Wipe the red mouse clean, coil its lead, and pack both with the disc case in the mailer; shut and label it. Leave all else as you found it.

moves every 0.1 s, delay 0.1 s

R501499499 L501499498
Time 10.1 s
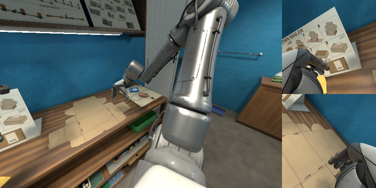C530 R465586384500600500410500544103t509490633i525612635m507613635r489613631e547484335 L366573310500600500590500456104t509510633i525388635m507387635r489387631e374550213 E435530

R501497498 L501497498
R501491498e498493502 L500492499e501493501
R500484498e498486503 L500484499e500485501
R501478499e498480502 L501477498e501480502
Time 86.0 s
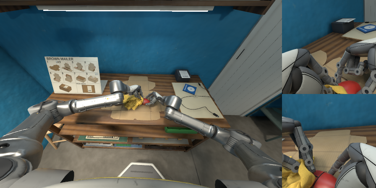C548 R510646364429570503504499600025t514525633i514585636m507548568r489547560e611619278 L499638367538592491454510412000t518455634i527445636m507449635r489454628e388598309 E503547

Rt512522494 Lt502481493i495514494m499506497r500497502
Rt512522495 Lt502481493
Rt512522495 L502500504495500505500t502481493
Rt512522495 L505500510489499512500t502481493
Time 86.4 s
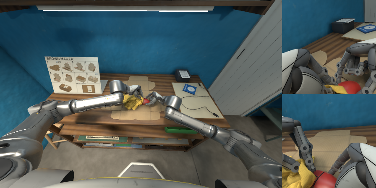C548 R510646364429570503504499600025t514525633i514585636m507548568r489547560e611619278 L499638367538592491454510412000t518455634i527444636m506448635r489451630e388598309 E503547

Rt512524494 L508502513485497518500t502479491i494516493r500501500
Rt512522494 L510504513485496522500t503475488i493519492m499508495r500501499
Rt513522494 L510506514487496522500t503471486i493521491m499510495r500502499
Rt513522494 L509507516490496520500t504467483i493524489m499511494
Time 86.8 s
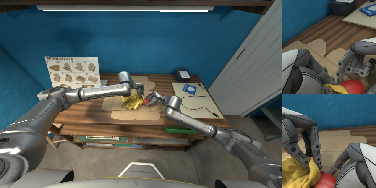C548 R510646364429570503504499600025t514525633i514585636m507548568r489547560e611619278 L501640371517595473458483411000t518454634i526444636m506448636r489452630e401586323 E503547

Rt513522495 L507509519494497513500t505464480i491524488m500512493r500502499
Rt513522495 L506512522498499506500t505462478i491525487
Rt513522495 L503512512t505462478i491526487
Rt513522494 L502508494t505462479
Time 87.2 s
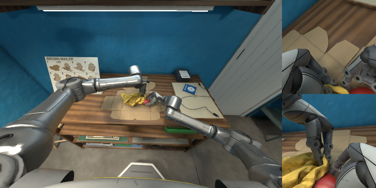C548 R510646364429570503504499600025t514525633i514585636m507548568r489547560e611619278 L503644379500593463467465412000t518454634i527444636m508448636r489454629e417581331 E503547

Rt501517497i505470494r500499501 L495504487t505463479i491526487
Rt500511498i504476496m500500501r500499502 L487502491t504470485i492522490m497511494r500499501
Rt500509499i503479497m500499502 L491502496t502478490i494517493m498508496r500498501
Rt500511498i502479496m500499503r500499502 L504502497t502477490
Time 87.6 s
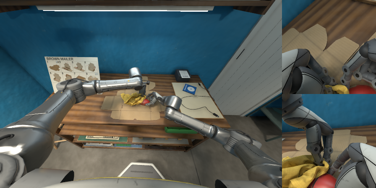C548 R510646364429570503504499600026t514523633i516583636m507548569r489546561e611619278 L502646377499593464467466412000t518454634i527444636m508448636r489454629e415583329 E503547

Rt500509499i501483497r500499502 L505500498t503473487i493519491m499510495
Rt500507499i501485497m500500502r500499502 L496499497t504469485i492521490m498511494r500501500
L495498497t504466482i492524489m498512494
L503497497t505462479i491526487m498514493r500502499
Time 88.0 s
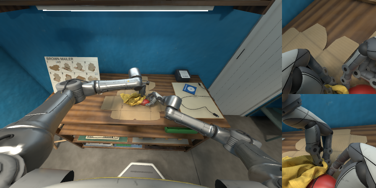C548 R510646364429570503503500600027t514521633i517582636m507547572r489545564e611619278 L501646376499593464467466412000t518454634i527444636m507447636r489452630e414583329 E503547

Rt501509499i501487498m500500502r500500501 L507495495t505463479e505496503
L505493492t503470485i493522490m503508495r500498501
L499490488503501495500t502478490i494518492m501507496r500497501
Rt500510499r500500501 L493489486507503487500t502478490
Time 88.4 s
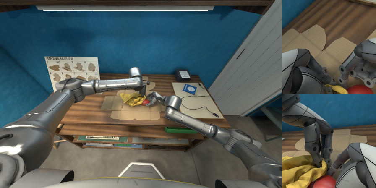C548 R510646364429570503503500600028t514520633i517581636m507547574r489545565e611619278 L503644374499593464467466412000t518453634i527444636m506449636r489454629e414582330 E503547

Rt501510499 L489489486510504481500t503474488i495522491m498510495r500499500
Rt501509499 L487489487513505478500t504470485i499526489m500510494r500501500
Rt501509499 L484488489513505478500t504466482i498528487m500511493
L479487491511504480500t505463479i493528486m498513492r500502499
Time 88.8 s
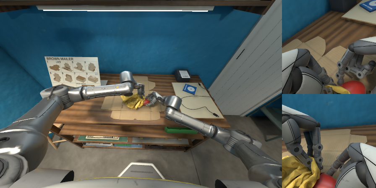C548 R510646364429570503503500600028t514520633i517581636m507547574r489545566e612619278 L501640370520595477456488411000t518454634i525443637m507448636r489452630e398588320 E503547

L467485496507503485500t505463478
L453482501t505463479
L444479505t505463479e458463481
L442478506t505463479e462458482
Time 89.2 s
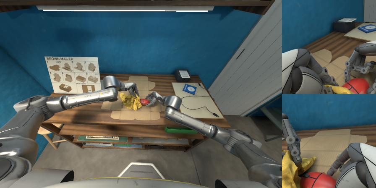C548 R510646364429570503503500600028t514520633i517581636m507547574r489545566e612619278 L488633368538591486452507413000t518453634i527443637m506448636r489454629e380588307 E503547

L443478506t505463479e466456481
L443478506t505464479
L443478506t505464479
L444478505t505464479
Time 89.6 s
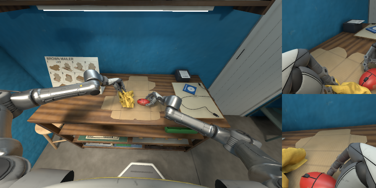C548 R510646364429570503503500600028t514520633i517581636m507547574r489545566e612619278 L464624371539591486452507413000t518453634i527443637m506448636r489454629e364570299 E503547

L460484504t505464479
L483492502t505463479
Lt505464480
Lt503471486i492523490m499511494r500499501
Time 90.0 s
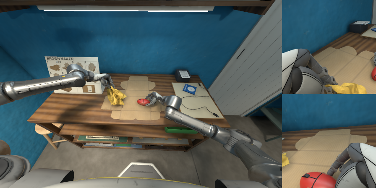C548 R511646364429571503503500600028t514520633i517581636m507547574r489545566e612619278 L447618373539591486452508413000t518453634i527443637m506448636r489454629e358559292 E503547

L501500499t502479491i494519492m500508496r500498501
Lt502483493i494516493m500507496r500497501
Lt502483493i495516494r500498501
Lt502480492i497518493
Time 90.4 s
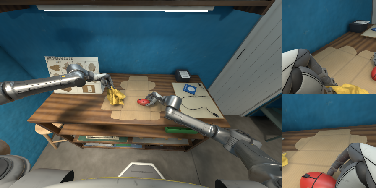C548 R510646364429571503503500600028t514520633i517581636m507547574r489545566e612619278 L447618373539591486452507413000t518454634i525443637m507448636r489452630e358559292 E503547

Lt502483493i496517493
Lt502483493
Lt502482493i492512495
Lt502482493i494514494
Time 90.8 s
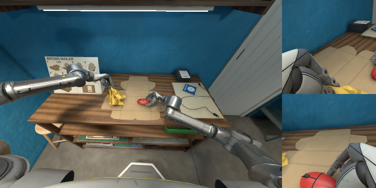C548 R510646364429571503503500600028t514520633i517581636m507547574r489545566e612619278 L447618373539591486452507413000t518454634i528445636m506448636r489451630e358559292 E503547

Lt502483493
Lt502483493
Lt502483493
Lt502483493
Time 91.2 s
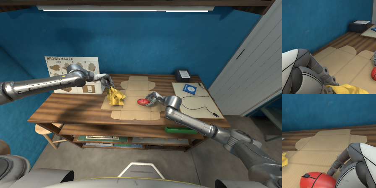C548 R510646364429571503503500600028t514520633i517581636m507547574r489545566e612619278 L447618373539591486452507413000t518453634i528444636m506447636r489451630e358559292 E503547

Lt502483493
Rt503510499i500488498 Lt502483493
Lt502483493
Lt502483493
Lt502483493
L504501499t502483493
L523511499499498500500t502483493
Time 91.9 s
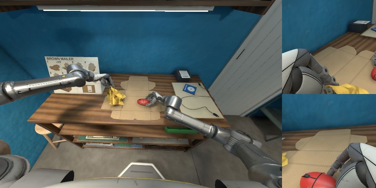C548 R510646364429571503503500600028t514520633i516581635m507547574r489545566e612619278 L447618373539591486452507413000t518453634i528444636m506447636r489451630e358559292 E503547

L543521499499496501500t502483493
L554526500499496501500t502481492i493516494m499508496
L556526499499496501500t502477489i493518492m499509495r500501499
L555522496499496501500t503473487i493521491m499511494r500502499
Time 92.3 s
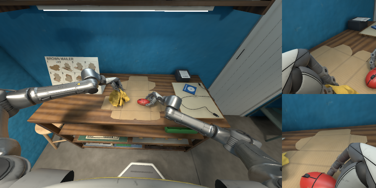C548 R510646364429571503503500600028t514520633i516581635m507547574r489545566e612619278 L465627373539591486456505411000t518453634i526443637m506447636r489451630e365570299 E503547

L553517494499497500500t504469485i495525489m500511494
L552511492t504466482i497528487m500512493
L549508490501499500500t504467483i494526488e533526517
L542507488505498502500t503471485i493523489m498511494
